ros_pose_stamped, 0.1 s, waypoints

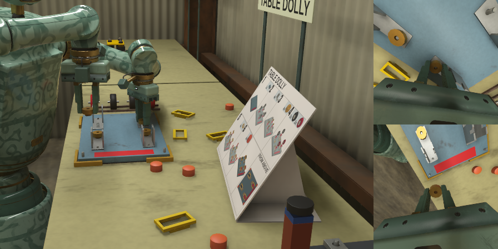R 482 -192 158, 0 0 -100, 95 31 0, 28. L 502 93 41, 0 0 -100, -85 53 0, 28. Base. Camera 1071 -1131 495, -31 89 -33, 94 33 2
right_pose: {position: {x: 0.4818, y: -0.1924, z: 0.1579}, orientation: {x: 0.586, y: 0.810, z: -0.001, w: 0.002}}
right_gripper: {position: 0.0279}
left_pose: {position: {x: 0.5021, y: 0.0934, z: 0.0409}, orientation: {x: 0.486, y: -0.874, z: 0.000, w: 0.003}}
left_gripper: {position: 0.0285}
base: {forward: 0.0000, left: 0.0000, turn_left: 0.000}

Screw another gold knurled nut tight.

right_pose: {position: {x: 0.4823, y: -0.1924, z: 0.1575}, orientation: {x: 0.589, y: 0.808, z: -0.001, w: 0.002}}
right_gripper: {position: 0.0000}
left_pose: {position: {x: 0.5020, y: 0.0928, z: 0.0412}, orientation: {x: 0.491, y: -0.871, z: 0.000, w: 0.003}}
left_gripper: {position: 0.0385}
base: {forward: 0.0001, left: -0.0001, turn_left: 0.000}
